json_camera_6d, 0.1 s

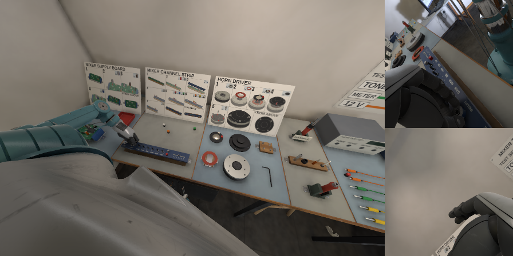R 478 60 200, -82 -50 29, 57 -64 51, 96, tips 15 -12 123, 21 106 124, 4 106 125. L -325 79 696, 0 63 77, -95 -25 21, 8, tips 17 -34 124, 24 -62 126, 6 -50 122. Base. Head 35 50. Camera 641, 0 -64 -77
{"right": {"position": [0.478, 0.060, 0.200], "rotation": [0.067, -0.582, -0.811, 0.574, -0.642, 0.508], "gripper": 0.096, "thumb": [0.015, -0.012, 0.123], "index": [0.021, 0.106, 0.124], "middle": [0.004, 0.106, 0.125]}, "left": {"position": [-0.325, 0.079, 0.696], "rotation": [-0.326, 0.731, -0.599, -0.946, -0.249, 0.210], "gripper": 0.008, "thumb": [0.017, -0.034, 0.124], "index": [0.024, -0.062, 0.126], "middle": [0.006, -0.050, 0.122]}, "base": [0.000, 0.000, 0.000], "head": [0.611, 0.872]}

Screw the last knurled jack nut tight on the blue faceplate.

{"right": {"position": [0.478, 0.061, 0.200], "rotation": [0.068, -0.581, -0.811, 0.574, -0.642, 0.508], "gripper": 0.096, "thumb": [0.015, -0.012, 0.123], "index": [0.021, 0.106, 0.124], "middle": [0.004, 0.106, 0.125]}, "left": {"position": [-0.326, 0.082, 0.695], "rotation": [-0.682, 0.560, -0.471, -0.732, -0.523, 0.438], "gripper": 0.000, "thumb": [0.015, -0.052, 0.117], "index": [0.022, -0.048, 0.121], "middle": [0.006, -0.050, 0.122]}, "base": [0.000, 0.000, 0.000], "head": [0.612, 0.872]}
